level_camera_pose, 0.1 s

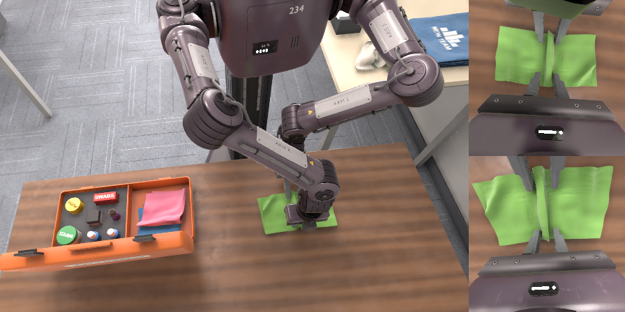R 181 923 307, -1 100 5, 99 0 12, 26. L 170 919 400, 7 82 -57, -99 0 -12, 27. Base. Camera 939, -1 86 51, 100 2 0
R545731327499600505599500512026 L543730350507582443401500488027 B500500500

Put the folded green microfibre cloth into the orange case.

R546731327 L542730350
